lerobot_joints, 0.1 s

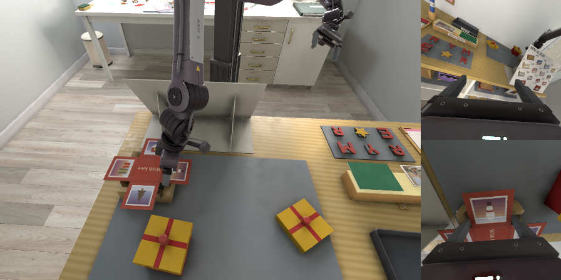R joints 9 94 -79 67 -33 17 -133, 99 -729 89, -20 -12 -97, 49 -87 0, 93. L joints -7 57 -27 120 -38 11 -124, 350 53 234, 19 -90 -39, -83 -36 43, 110. Torso joints 891. Base. Camera 412 -973 631, -37 57 -74, 84 54 0
{"right_j1.pos": 8.8, "right_j2.pos": 93.8, "right_j3.pos": -78.7, "right_j4.pos": 66.6, "right_j5.pos": -33.3, "right_j6.pos": 16.7, "right_j7.pos": -132.8, "right_grip.pos": 85, "left_j1.pos": -7.0, "left_j2.pos": 56.8, "left_j3.pos": -27.4, "left_j4.pos": 119.8, "left_j5.pos": -37.8, "left_j6.pos": 11.3, "left_j7.pos": -123.5, "left_grip.pos": 100, "t1.pos": 890.6, "forward.pos": 0.0, "left.pos": 0.0, "turn_left.pos": 0.0}

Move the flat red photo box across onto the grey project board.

{"right_j1.pos": 8.5, "right_j2.pos": 93.4, "right_j3.pos": -78.9, "right_j4.pos": 66.1, "right_j5.pos": -32.9, "right_j6.pos": 16.7, "right_j7.pos": -132.8, "right_grip.pos": 82, "left_j1.pos": -7.0, "left_j2.pos": 56.8, "left_j3.pos": -27.3, "left_j4.pos": 119.8, "left_j5.pos": -37.8, "left_j6.pos": 11.3, "left_j7.pos": -123.5, "left_grip.pos": 100, "t1.pos": 890.6, "forward.pos": -0.1, "left.pos": -0.1, "turn_left.pos": 0.0}
